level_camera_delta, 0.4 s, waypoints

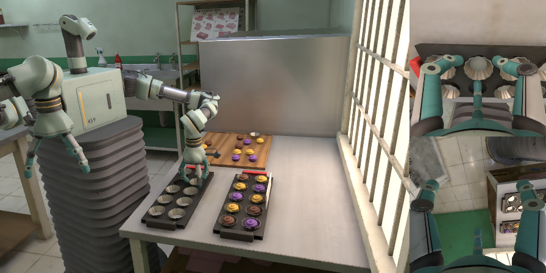R -399 345 756, 0 100 0, 81 0 59, 142, tips 0 -82 147, 71 41 147, -71 41 147. L -63 590 1082, 0 100 0, 26 0 -97, 61, tips 0 38 147, 34 -19 147, -33 -19 147. Base. Camera 623, -2 35 94, 100 5 0

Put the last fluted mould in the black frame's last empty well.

R500500500500498500500 L515453524500500500505t500503500i502498500m498499500 B499500500
